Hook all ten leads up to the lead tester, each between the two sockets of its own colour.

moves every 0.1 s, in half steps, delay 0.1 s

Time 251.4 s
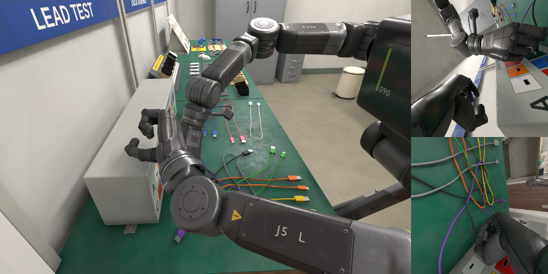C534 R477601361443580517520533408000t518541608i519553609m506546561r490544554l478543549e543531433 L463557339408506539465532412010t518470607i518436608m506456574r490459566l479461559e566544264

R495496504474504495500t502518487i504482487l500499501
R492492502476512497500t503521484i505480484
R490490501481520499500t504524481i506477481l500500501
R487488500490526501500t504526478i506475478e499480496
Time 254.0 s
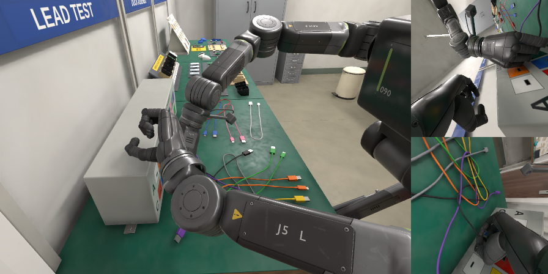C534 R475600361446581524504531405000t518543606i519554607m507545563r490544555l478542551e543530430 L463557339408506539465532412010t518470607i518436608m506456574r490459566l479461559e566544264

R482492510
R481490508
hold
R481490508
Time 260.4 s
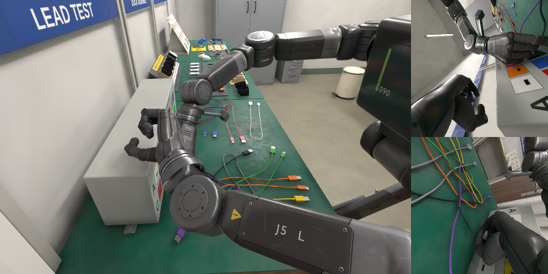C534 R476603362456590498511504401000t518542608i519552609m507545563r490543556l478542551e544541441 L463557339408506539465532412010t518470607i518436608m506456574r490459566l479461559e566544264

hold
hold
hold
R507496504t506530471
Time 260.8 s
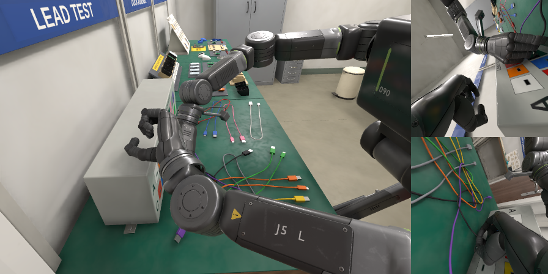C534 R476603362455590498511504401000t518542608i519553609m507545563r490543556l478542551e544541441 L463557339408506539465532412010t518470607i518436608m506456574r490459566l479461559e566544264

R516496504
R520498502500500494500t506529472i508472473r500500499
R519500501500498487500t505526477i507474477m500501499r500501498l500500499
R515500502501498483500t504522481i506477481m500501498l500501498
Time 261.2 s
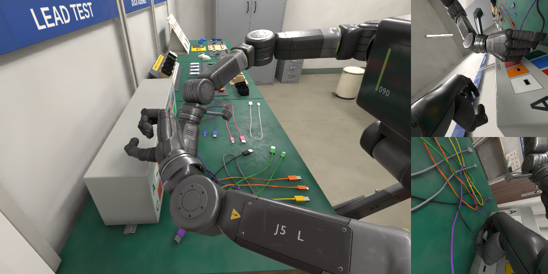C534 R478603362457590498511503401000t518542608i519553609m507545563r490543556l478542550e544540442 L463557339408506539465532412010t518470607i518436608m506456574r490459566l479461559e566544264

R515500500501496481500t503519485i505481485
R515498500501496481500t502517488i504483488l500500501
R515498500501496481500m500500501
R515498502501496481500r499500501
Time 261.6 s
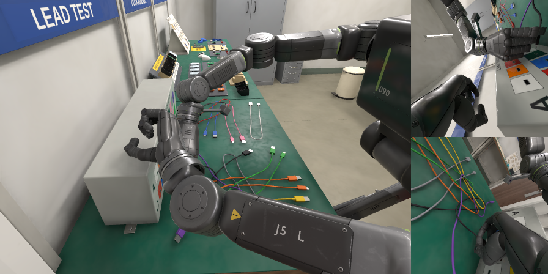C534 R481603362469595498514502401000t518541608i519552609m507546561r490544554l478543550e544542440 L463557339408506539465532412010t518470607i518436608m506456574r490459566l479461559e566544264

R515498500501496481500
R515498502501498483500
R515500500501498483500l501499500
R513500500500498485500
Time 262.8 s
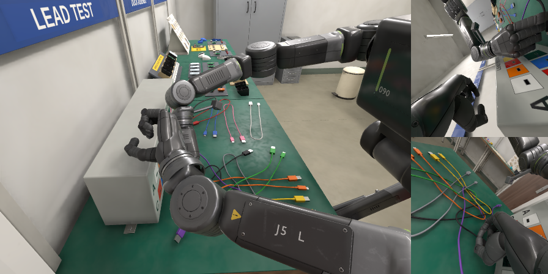C534 R487608361497600499518500402000t518541608i519552609m507546562r489544555l478542550e544546429 L463557339408506539465532412010t518470607i518436608m506456574r490459566l479461559e566544264

hold
Rt503519486i505482486
Rt503522483i505479483m500500501
Rt504524480i506477480
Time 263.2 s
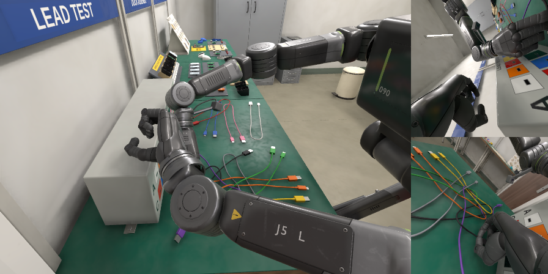C534 R487608361497600499518500402000t518541608i519552609m507546562r489544555l478542550e544547428 L463557339408506539465532412010t518470607i518436608m506456574r490459566l479461559e566544264

Rt503522483i505480483m500499501r500499501l500500501
Rt501510492i502491491m500500502r500500503
R503500503t500495498i500506498m500497507r500498508l501498504
Rt499489499i498511499m500497509r500498506l501498505
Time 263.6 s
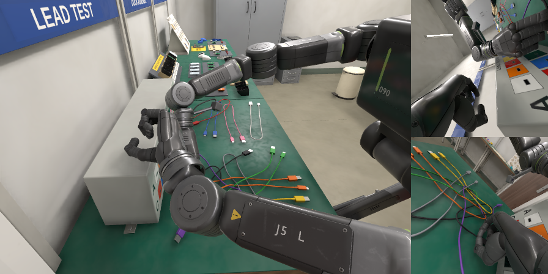C534 R487608361497600499518500402000t518541607i520553608m507545564r490543557l478542551e544547428 L463557339408506539465532412010t518470607i518436608m506456574r490459566l479461559e566544264

Rt499487500i497512500m500499508
Rt499491501i498507501m500501505r500500502
Rt500498500i499503501m500501502r500500502l500500502
Rm500501501
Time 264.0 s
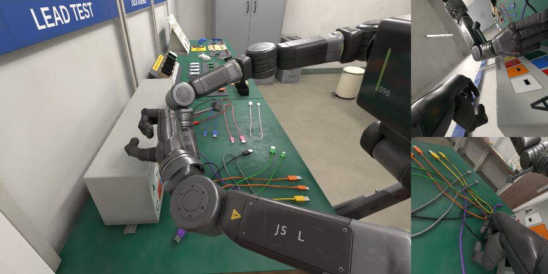C534 R487608362497600499518500402010t517529607i518564607m507543573r490541563l478540556e544547428 L463557339408506539465532412010t518470607i518436608m506456574r490459566l479461559e566544264

Rr500500502
Rl501500502
R501494502501502502500r500499501e498490501
R501486502500504508500
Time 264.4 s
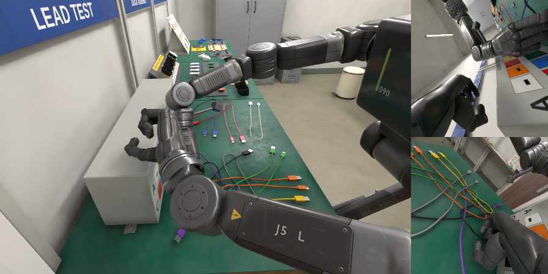C534 R487608361497600499518500402009t517530606i518565608m507544574r490541566l478539558e544547428 L463557339408506539465532412010t518470607i518436608m506456574r490459566l479461559e566544264

R502478501498506513500
R505474503498506513500i500499500
R503474503498506513500
R502474501498506515500
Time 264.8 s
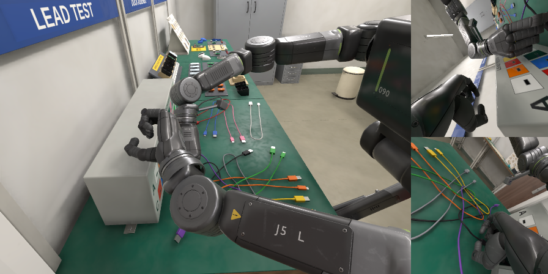C534 R487605362489599499514501401009t517530606i517565608m507544574r490540566l479539559e543543434 L463557339408506539465532412010t518470607i518436608m506456574r490459566l479461559e566544264

R502474501498508520500
R502468501497508526500
R505466503496508528500
R505466503496508528500e507458536
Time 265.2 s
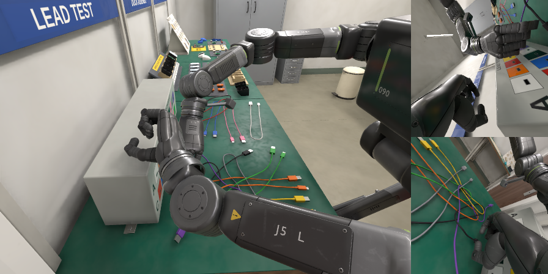C534 R486599362474597499509501400009t517530606i517564608m507544574r490540566l479539559e544539442 L463557339408506539465532412010t518470607i518436608m506456574r490459566l479461559e566544264

R505472503498506521500
R502476501499506517500
R504486501499504511500
R502492501
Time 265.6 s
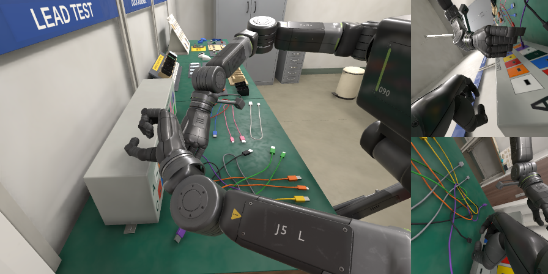C534 R486594362460592499504500400009t517530606i517564608m507544574r490540566l479539559e545531448 L463557339408506539465532412010t518470607i518436608m506456574r490459566l479461559e566544264

hold
hold
hold
R501504502501492496500t500502500i500498500
R499512502503486489500t501503499i501496498
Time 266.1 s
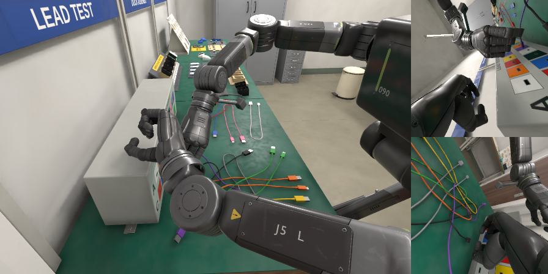C534 R486594362459591499503500400009t517530606i517564608m507544574r490540566l479539559e545530448 L463557339408506539465532412010t518470607i518436608m506456574r490459566l479461559e566544264

R498518501503480482500t500502500i500498500
R498522501502476480500t501503498i501496498m500500499
R498524501504474478500t500500501i500500501m499500500
R498522501504476480500i500501500
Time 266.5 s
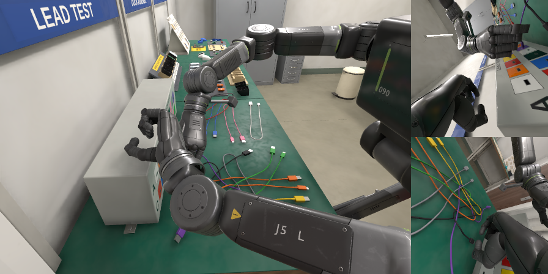C534 R486598362469595496516501401005t518533606i518561607m507544574r490540566l479539559e544537444 L463557339408506539465532412010t518470607i518436608m506456574r490459566l479461559e566544264

R498516501504480484500t499498501m500500501
R500514500502484487500
R501514502500490492500
R502518501
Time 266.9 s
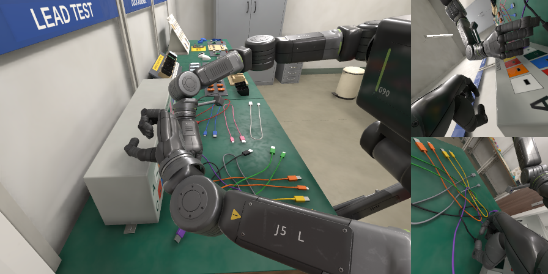C534 R486602361482598495530501405006t517532606i518562608m506544574r490540566l479539559e543543434 L463557339408506539465532412010t518470607i518436608m506456574r490459566l479461559e566544264

R501518502
R501516502
R502510501
hold
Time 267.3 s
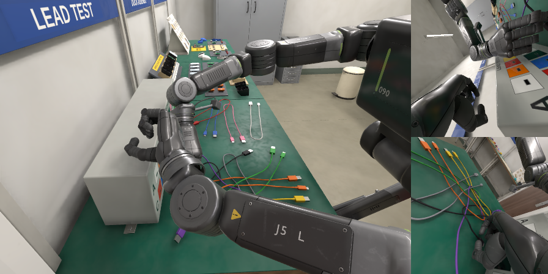C534 R485606361484598494532500405006t517532606i518562608m506544574r490540566l479539559e543545431 L463557339408506539465532412010t518470607i518436608m506456574r490459566l479461559e566544264

hold
hold
Rt500503500i500498500
Rt500505500i500495500
R501498502
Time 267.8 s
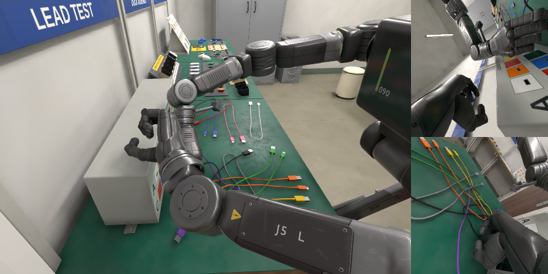C534 R486606361483598494532500405004t517533606i518561608m506544574r490540566l479539559e544546431 L463557339408506539465532412010t518470607i518436608m506456574r490459566l479461559e566544264

Ri500495500
Ri500495500
Rt500501500i500495500
Rt500502500i500495500
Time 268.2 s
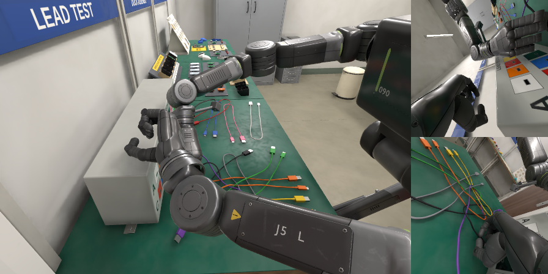C534 R485607361483598494532500405000t517537606i519555608m506544574r490540566l479539559e544546431 L463557339408506539465532412010t518470607i518436608m506456574r490459566l479461559e566544264

Rt500503500i501495499
Rt500504500i501495499
Rt500505499i501495498
Rt500505499
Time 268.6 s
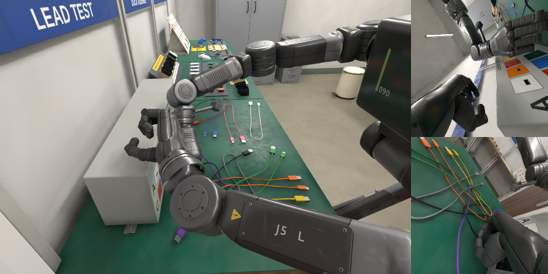C534 R485607361483598494532500405000t518538608i519552609m506544574r490540566l479539559e544546431 L463557339408506539465532412010t518470607i518436608m506456574r490459566l479461559e566544264

Rt500503498i500497498
Rt500506496i501494496m500500497r500500498l500500498
Rt501508495i502492495r500500497
Rt500505497i501495497m500500497l501500497
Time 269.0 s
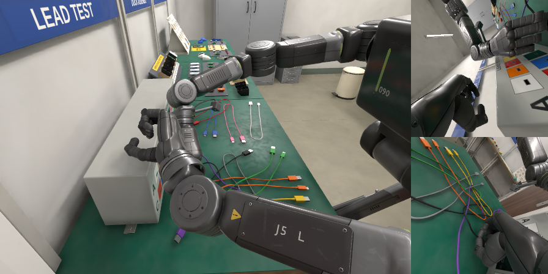C534 R485607361483598494532500405000t518539607i519551608m506544574r490540565l479539559e544546431 L463557339408506539465532412010t518470607i518436608m506456574r490459566l479461559e566544264

Rm500500497r500500497
Rm500500497r500500497l501501498
R501498502m500500497l500500498
Rm500500497r500501497l500500498
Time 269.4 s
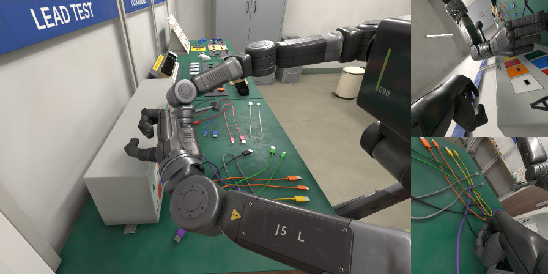C534 R485607361483598494532500405000t518540607i519550608m507544569r490540561l479540555e544546431 L463557339408506539465532412010t518470607i518436608m506456574r490459566l479461559e566544264

R500498500m500500497l500501498
hold
Rr500501499
hold
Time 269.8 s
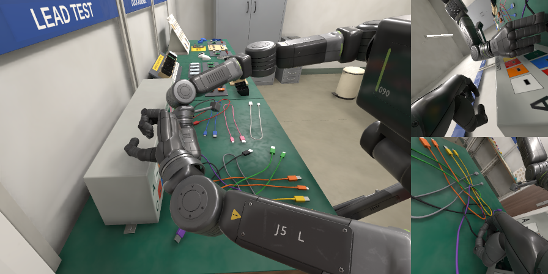C534 R485607361483598494532500405000t518540607i519550608m507544566r490542558l479541553e544546430 L463557339408506539465532412010t518470607i518436608m506456574r490459566l479461559e566544264

Rr500501499
R502496501
R501488502
R501482502
R501480502501504504500
R501486504500506508500
R497490505499508511500
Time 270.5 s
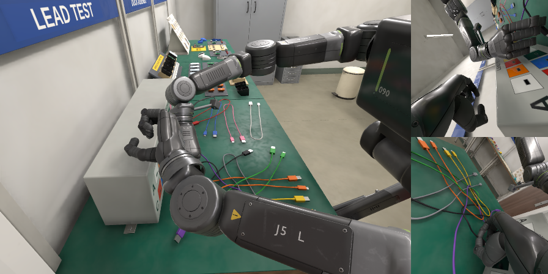C534 R485604361483598495531500405000t518540607i519550608m507544566r490542558l479541553e543545431 L463557339408506539465532412010t518470607i518436608m506456574r490459566l479461559e566544264

R497492503497510511500e501488525
R496492501497512511500
R498492501497512511500
R498494501498510513500
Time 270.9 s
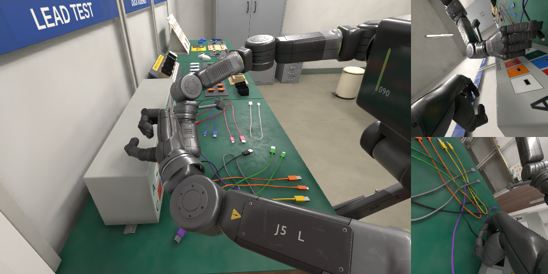C534 R483603361475597495525502403000t518540607i519550608m507544566r490542558l479541553e544542436 L463557339408506539465532412010t518470607i518436608m506456574r490459566l479461559e566544264

R497492503496510514500
R497490503496510514500
R497492503497512511500
R498492501497512511500
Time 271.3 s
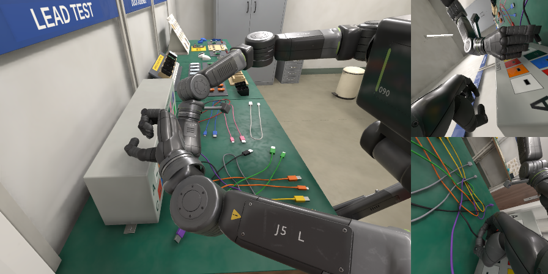C534 R482602361467594495518501402000t518540607i519550608m507544566r490542558l479541553e544541441 L463557339408506539465532412010t518470607i518436608m506456574r490459566l479461559e566544264

R498492501497510511500
R497492503498510513500
R496492501498510513500
R498494501497510511500
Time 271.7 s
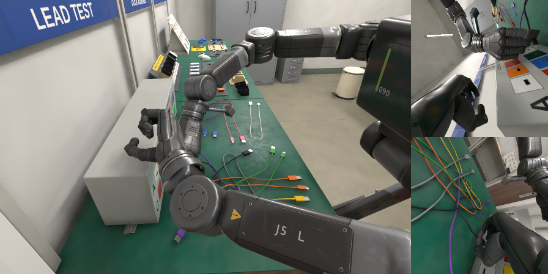C534 R481601361458591497510501400000t518540607i519550608m507544566r490542558l479541553e545538444 L463557339408506539465532412010t518470607i518436608m506456574r490459566l479461559e566544264

R498494501498508509500
R499494502500506506500e500482500
hold
hold
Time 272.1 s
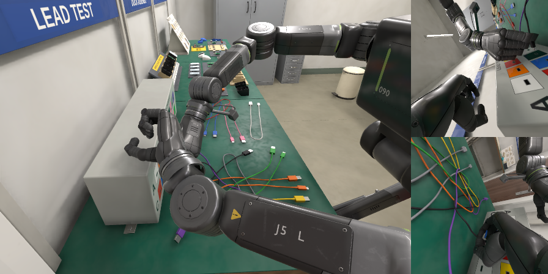C534 R480600362453588498504500400000t518540607i519550608m507544566r490542558l479541553e545535445 L463557339408506539465532412010t518470607i518436608m506456574r490459566l479461559e566544264

hold
R499500502t500506497i501495497
R493502504t501511494i502491494r500500501
R491502505t501516490i503486490r500501500
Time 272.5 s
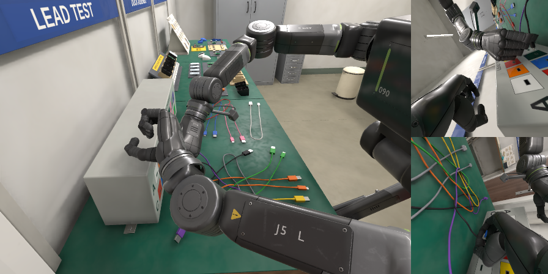C534 R479600362452588499504501400000t518540607i519550608m507544566r490542558l479541553e545534445 L463557339408506539465532412010t518470607i518436608m506456574r490459566l479461559e566544264

R491500505m500501498r500501499l500500499
R495500504i503486490r500501498
Rl500501499
Rm500500499l500501499
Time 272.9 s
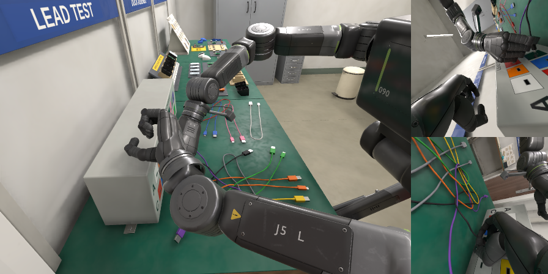C534 R477601362452588499504501400000t518541607i520550607m507545564r490543557l478541552e544536445 L463557339408506539465532412010t518470607i518436608m506456574r490459566l479461559e566544264

Rr500500499
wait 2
R502498499
R499498496
hold
R498498499
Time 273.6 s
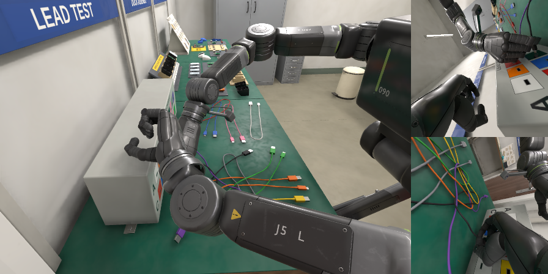C534 R477601362452588499504501400000t518541607i520550607m507545563r490543556l478542551e544536444 L463557339408506539465532412010t518470607i518436608m506456574r490459566l479461559e566544264

R498496501
R498496501
R496496501
hold
